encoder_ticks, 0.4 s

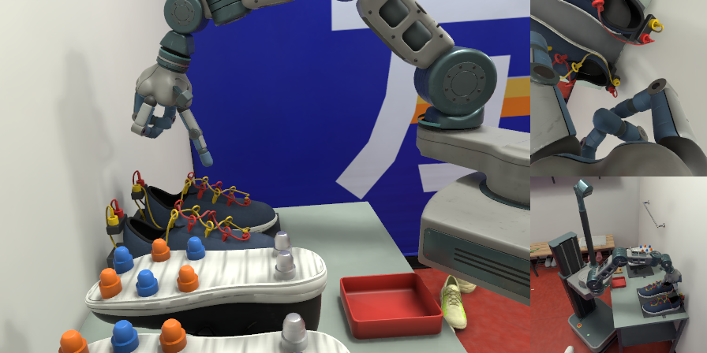R joints 11 -55 36 71 0 48 9, 641 370 229, 31 30 -90, 75 51 42, 83, tips 0 -126 136, 5 0 127, 0 -24 98, -9 0 130. Torso joints 571. Base. Camera -122 708 433, 72 -60 -34, -66 -75 -7
2174,1423,2458,2855,2049,2590,2145,83,0,-126,136,5,0,127,0,-24,98,-9,0,130,571,0,0,2048

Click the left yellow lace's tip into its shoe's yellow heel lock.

2138,1437,2469,2812,2126,2738,2504,83,0,-126,136,1,0,124,0,-24,98,-1,0,124,573,0,0,2048
